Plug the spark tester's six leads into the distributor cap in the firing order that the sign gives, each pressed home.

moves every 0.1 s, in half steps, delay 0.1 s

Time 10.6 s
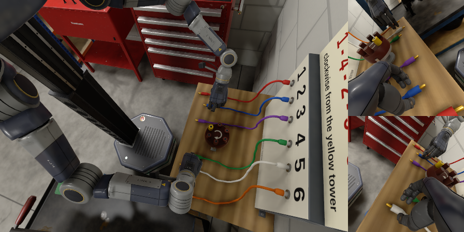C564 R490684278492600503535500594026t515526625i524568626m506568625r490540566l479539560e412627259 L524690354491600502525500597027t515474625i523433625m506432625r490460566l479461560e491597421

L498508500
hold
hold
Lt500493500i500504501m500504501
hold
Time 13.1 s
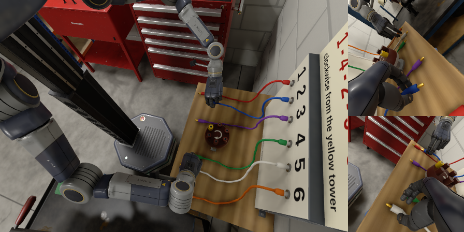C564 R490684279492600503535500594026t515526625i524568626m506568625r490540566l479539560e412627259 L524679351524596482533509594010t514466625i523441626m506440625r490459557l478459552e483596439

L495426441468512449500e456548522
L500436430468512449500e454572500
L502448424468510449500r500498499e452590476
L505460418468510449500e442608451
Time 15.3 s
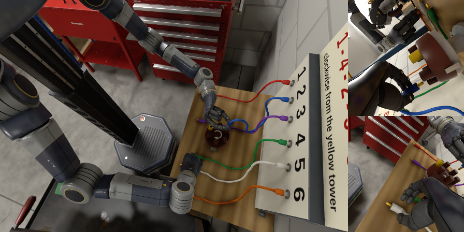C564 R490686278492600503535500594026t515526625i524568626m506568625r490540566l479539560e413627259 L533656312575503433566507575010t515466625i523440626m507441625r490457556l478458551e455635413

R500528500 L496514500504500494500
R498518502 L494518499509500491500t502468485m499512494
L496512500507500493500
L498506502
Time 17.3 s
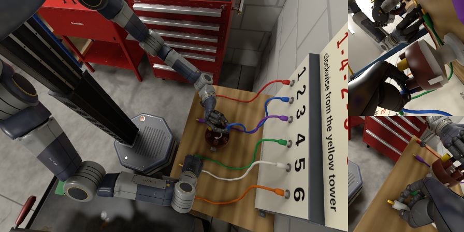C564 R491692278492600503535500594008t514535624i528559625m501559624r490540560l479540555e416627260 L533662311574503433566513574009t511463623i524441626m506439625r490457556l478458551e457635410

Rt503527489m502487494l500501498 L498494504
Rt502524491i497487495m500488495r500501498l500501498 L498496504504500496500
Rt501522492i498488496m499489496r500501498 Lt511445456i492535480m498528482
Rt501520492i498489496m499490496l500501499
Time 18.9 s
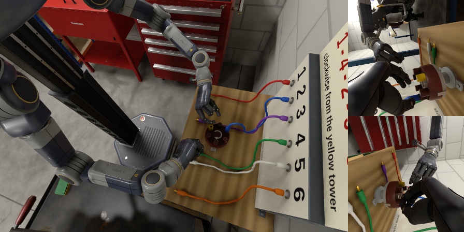C564 R506659288571570507506484598000t516548620i523554624m506552622r490543556l478542551e397637272 L521660323558557442565511575028t515475624i524432626m506432626r490459562l479460556e468620435

R542486526497492464500t499495504i500499502m500500503 L480514520520490530500r500500502
R513496507499498486500i500498501m500499502 Lr500500502
Ri500496500 Lr500501501l500500502
Rt501509497i499494498m499495498r500500499l500501499 Lr500501501
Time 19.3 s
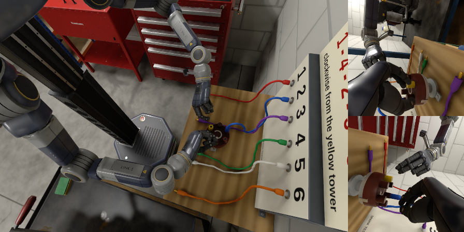C564 R517654294587548511496485599000t515543624i524554626m506552625r490540565l479539559e400637274 L516664329547576455557513581027t515475625i524432626m506432625r490459565l478460558e476608439

R496500500500500504500t500506498i499497499m500497499r500500498l501500498 L498500502502498502500r500501501
R494506497498502518500t500499499i500503499m500503499 L498508502507492513500
R487518493499504532500t499488500i501511500m500512500r500500501l501500500 L496518502514486523500
R477534486500506546500t499483500i502515500m500516500l500500501 L494532503521480534500l501501500
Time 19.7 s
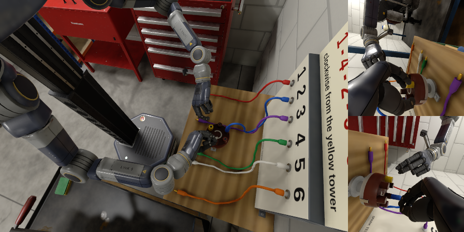C564 R516655294584553510497485599000t516544624i524553625m506552625r490540564l479539558e401637272 L516665329545579458554513583027t515475625i524432626m506432625r490460566l478460559e478606438

R468548479499508554500t500484501i500513501 L493544507525476540500
R464556477499508558500t500491500i499507500l500500501 L491552509525474542500
R462558477499508558500 L491552509525474542500
R462560477497508558500m500501500 L495544510524474544500
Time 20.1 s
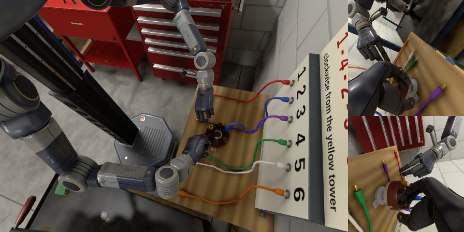C564 R508668289554584506509487599026t515527624i524568626m506567625r490540566l479539559e406632263 L514676332521596482533510594027t515475625i524432626m506432625r490460566l479461559e488597429

R466558477497508558500 L497534508525474542500
R473548482499508558500 L498522504521478534500
R481538486499508554500 L498512502514486523500
R487524491498506546500 L498504502507494511500
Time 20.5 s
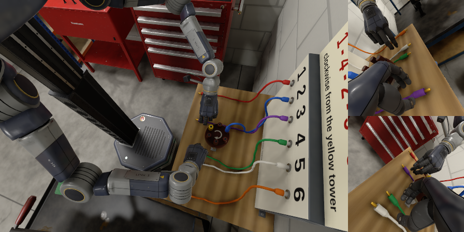C564 R500680285518598503518494598027t515526624i524568625m506568625r490540566l479539560e414627259 L512683333497600498515502599027t515475625i524432626m506432625r490460566l479461559e492596421

R492512495499504534500 L498500502502498502500
R496504500499502516500
R498500502500502504500
hold
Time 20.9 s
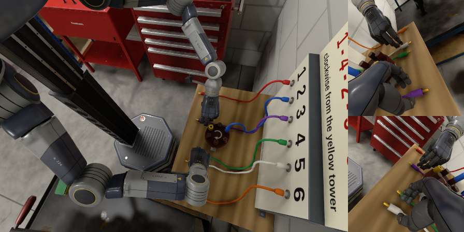C564 R498684283492600501523500597027t515526624i524568625m506568625r490540566l479539560e424621257 L512684334492600501512500599027t515475625i524432626m506432625r490460566l479461559e493595419

R498498500
hold
hold
L498500500
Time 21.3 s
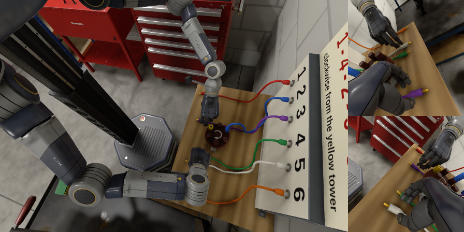C564 R498684283493600502523500597027t515526624i524568625m506568625r490540566l479539560e424621257 L512684334492600501512500599027t515475625i524432626m506432625r490460566l479461559e493596419

hold
L498500500
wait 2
R498508500500498500500
R498518500
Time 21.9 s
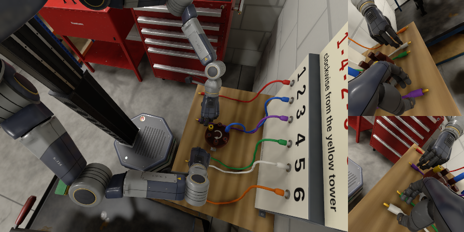C564 R498684283493600502523500597027t515526624i524568625m506568625r490540566l479539560e424621257 L512684333492600501512500599027t515475625i524432626m506432625r490460566l479461559e493596419

R498528500
R498536502
R498530502
R498516500
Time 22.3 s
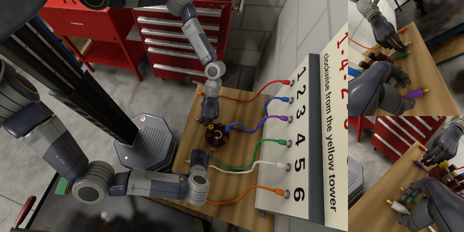C564 R498691283492600502522500598027t515526624i524568625m506568625r490540566l479539560e425622259 L512684333492600501512500599027t515475625i524432626m506432625r490460566l479461559e493596419

R498506502
hold
hold
Rt500503500i500496500m500496500
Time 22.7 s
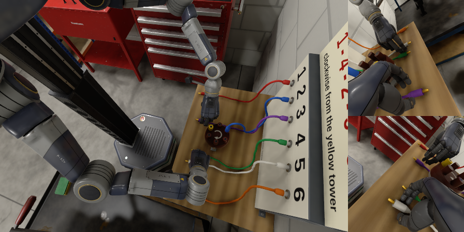C564 R498692283493600502522500598027t515526624i524568625m506568625r490540566l479539560e426622260 L512684333492600501512500599027t515475625i524432626m506432625r490460566l479461559e493596419

Rt500504500i500495500m500495500
R498498500i500495500
Rt500504500i500495500m500495500
Ri500495500m500495500
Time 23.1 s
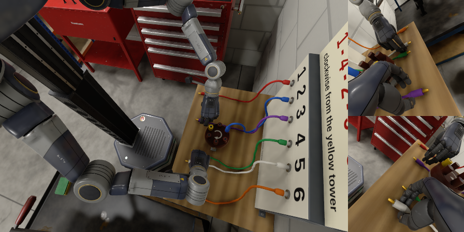C564 R498692283493600502522500598018t515530624i524563625m506563625r490540566l479539560e426622260 L512684333492600501512500599027t515475625i524432626m506432625r490460566l479461559e493596419

Rt500503500i500495500m500495500
Rt500499500i500499500m500495500
Rt500505499i499497499m500498499
Rt502518494i498492497m499493496r500500498l500500498
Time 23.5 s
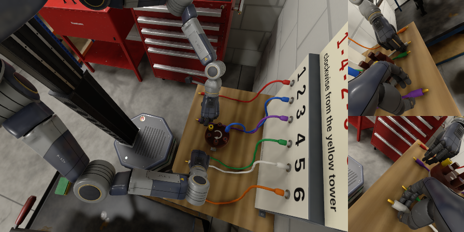C564 R498692283493600502522500598014t515530625i524560626m506558626r490540566l479539560e426622260 L512684333492600501512500599027t515475625i524432626m506432625r490460566l479461559e493596419

Rt503529489i497487495m499489494r500500497l501500497
Rt503530487i497485494m499487493
Ri498484494m499486493r500500497l501501497
Ri498484494r500500497
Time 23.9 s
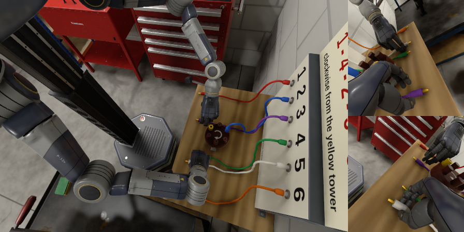C564 R498692283493600502522500598010t515534624i523559625m506558625r490540563l479539557e426622260 L512684333492600501512500599027t515475625i524432626m506432625r490460566l479461559e493596419

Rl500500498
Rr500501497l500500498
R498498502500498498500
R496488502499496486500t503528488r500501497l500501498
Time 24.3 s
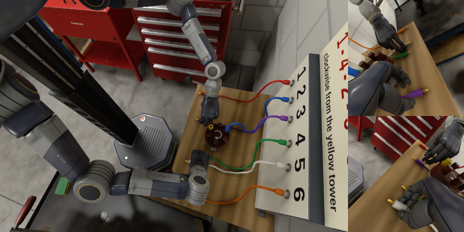C564 R498692283493600502522500598010t515534624i524559626m505558625r490541560l479540554e426622260 L512684333492600501512500599027t515475625i524432626m506432625r490460566l479461559e493596419

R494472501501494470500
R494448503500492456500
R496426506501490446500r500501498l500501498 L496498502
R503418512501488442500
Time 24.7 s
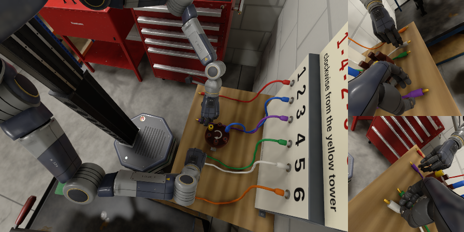C564 R499681284524597502515494599000t515547619i523553623m505550621r490541557l478541552e410628259 L512684333492600501512500599027t515475625i524432626m506432625r490460566l479461559e493596419

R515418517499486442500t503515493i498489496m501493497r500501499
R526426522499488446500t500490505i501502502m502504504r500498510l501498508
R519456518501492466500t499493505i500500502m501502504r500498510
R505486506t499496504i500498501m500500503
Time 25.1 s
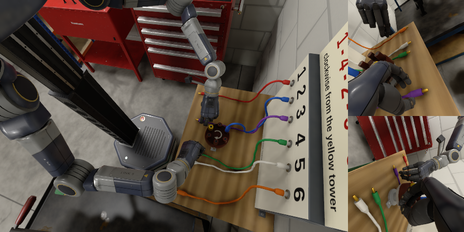C564 R504666288557582505504491600000t516542623i524554625m507552624r490540564l479539557e402633264 L512684334492600501512500599027t515475625i524432626m506432625r490460566l479461559e492596419

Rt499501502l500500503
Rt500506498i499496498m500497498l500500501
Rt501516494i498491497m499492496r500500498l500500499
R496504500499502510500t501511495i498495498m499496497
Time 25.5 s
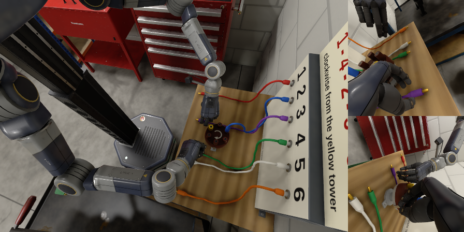C564 R504666287557582506503490599000t515543624i524551625m506550625r490540566l479539559e402633264 L512684333492600501512500599027t515475625i524432626m506432625r490460566l479461559e492596419

R494514497500504524500t500498499i500505500m500506500r500500499l500500499
R489534493499508538500t500485501i501516501m500516501r500500501l500500501
R483552489500510550500t500483501i502517501m500517501r500500502
R481556488499510554500i500512500m500512501
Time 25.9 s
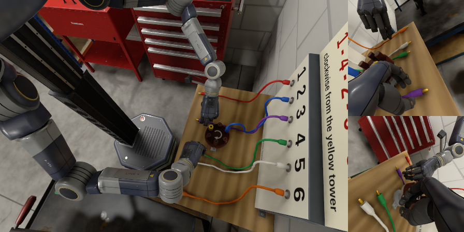C564 R502672286539592503510493599008t515536624i524559626m506560625r490540565l478539559e406630260 L512684334492600501512500599027t515475625i524432626m506432625r490460566l479461559e492596419

R483550489499510554500
R487538491500510548500
R492522495499508540500
R496510500498504524500
